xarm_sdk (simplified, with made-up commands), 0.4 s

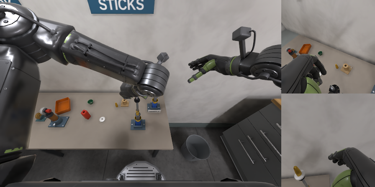R 461 -222 403, 23 63 -74, 94 -34 0, 96, tips 15 -12 123, 21 106 124, 4 106 125, -13 107 122, -28 104 102. L 399 17 329, 26 -17 -95, -52 -85 1, 25, tips 16 -19 107, 16 -75 108, 6 -43 74, -9 -40 66, -21 -39 60. Base. Head 0 49. Camera 101 -2 673, 66 0 -75, 0 -100 0
right.set_servo_cartesian([461.4, -222.4, 403.5, -180.0, -42.2, 70.0])
right.set_gripper_position(850)
right.move_thumb(15.0, -12.0, 123.1)
right.move_index(21.1, 105.7, 124.2)
right.move_middle(4.0, 106.3, 125.3)
right.move_ring(-12.5, 106.7, 121.6)
right.move_little(-28.1, 104.4, 102.2)
left.set_servo_cartesian([399.0, 16.8, 328.8, 179.2, -17.9, -31.0])
left.set_gripper_position(221)
left.move_thumb(16.4, -19.1, 106.6)
left.move_index(16.3, -74.8, 107.7)
left.move_middle(6.0, -43.4, 73.9)
left.move_ring(-9.5, -40.4, 65.5)
left.move_little(-21.1, -39.2, 59.5)
base.move(0.0, 0.0, 0.0)
head.move(0.0, 48.8)

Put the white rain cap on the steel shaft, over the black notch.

right.set_servo_cartesian([461.0, -222.4, 403.7, -180.0, -42.2, 70.0])
left.set_servo_cartesian([385.0, 32.0, 312.2, 179.0, -17.4, -32.0])
left.set_gripper_position(259)
left.move_thumb(16.3, -16.1, 106.6)
left.move_index(16.2, -77.8, 107.7)
left.move_middle(6.0, -43.4, 74.0)
left.move_ring(-9.6, -40.4, 64.6)
left.move_little(-20.9, -39.3, 59.7)
base.move(0.0, -0.1, 0.0)
head.move(0.1, 48.7)
